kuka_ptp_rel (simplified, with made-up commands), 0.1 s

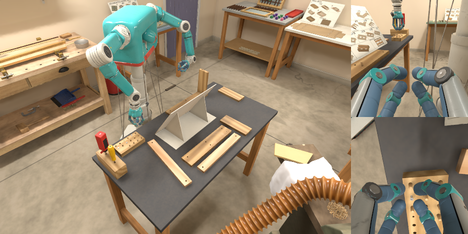R joints 52 99 -115 120 -124 30 -50, 186 -509 106, 0 -1 -100, 17 -99 1, 20, tips 0 -17 123, 16 0 123, 0 16 123, -16 0 123. L joints 56 41 -131 63 -150 -85 -30, 299 206 127, -28 -96 1, -69 20 70, 14, tips 0 14 123, 14 0 123, 0 -14 123, -13 0 123. Torso joints 595. Base. Camera 656 -1450 1033, -18 74 -65, 97 24 1

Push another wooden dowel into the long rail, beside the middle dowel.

R: PTP_REL {A1 -0.53, A2 1.86, A3 -1.16, A4 -2.11, A5 4.36, A6 -2.52, A7 -7.82}
L: GRIP(14.7)
